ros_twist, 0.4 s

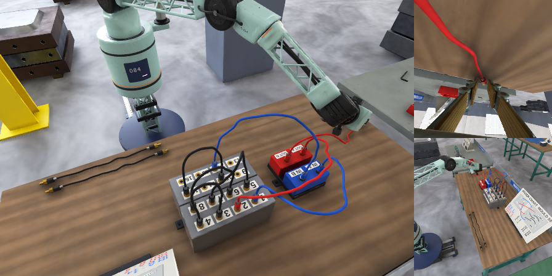R 925 738 29, -20 79 -57, -97 -24 0, 30. Base. Camera 1355 -116 721, -63 26 -73, 41 91 -3

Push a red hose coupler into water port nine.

twist: {linear: {x: 0.000, y: 0.000, z: -0.002}, angular: {x: 0.00, y: 0.00, z: 0.00}}
gripper: {position: 0.000}
cmd_vel: {linear: {x: 0.000, y: 0.000}, angular: {z: 0.000}}
